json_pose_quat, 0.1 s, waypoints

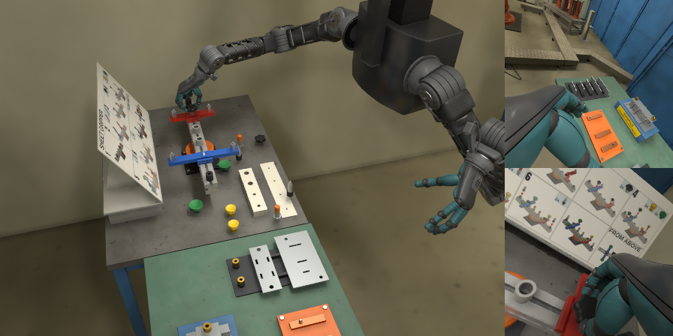R 590 -449 173, 0 1 -100, 96 -28 -1, 33, tips 8 22 124, 25 68 125, 7 72 125, -10 41 59. L 327 543 404, 64 -45 -62, -40 -89 24, 96, tips 15 12 123, 21 -106 124, 4 -106 125, -13 -107 122. Base. Camera 1006 1092 1202, -30 -70 -65, -91 42 -3
{"right": {"position": [0.590, -0.449, 0.173], "rotation": [0.006, -0.799, -0.601, -0.001], "gripper": 0.033, "thumb": [0.008, 0.022, 0.124], "index": [0.025, 0.068, 0.125], "middle": [0.007, 0.072, 0.125], "ring": [-0.010, 0.041, 0.059]}, "left": {"position": [0.327, 0.543, 0.404], "rotation": [0.194, 0.890, -0.140, 0.387], "gripper": 0.096, "thumb": [0.015, 0.012, 0.123], "index": [0.021, -0.106, 0.124], "middle": [0.004, -0.106, 0.125], "ring": [-0.013, -0.107, 0.122]}, "base": [0.000, 0.000, 0.000]}

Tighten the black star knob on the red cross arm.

{"right": {"position": [0.590, -0.451, 0.174], "rotation": [0.005, -0.858, -0.514, -0.002], "gripper": 0.017, "thumb": [0.021, 0.043, 0.119], "index": [0.023, 0.059, 0.122], "middle": [0.005, 0.058, 0.121], "ring": [-0.010, 0.042, 0.057]}, "left": {"position": [0.327, 0.542, 0.403]}}
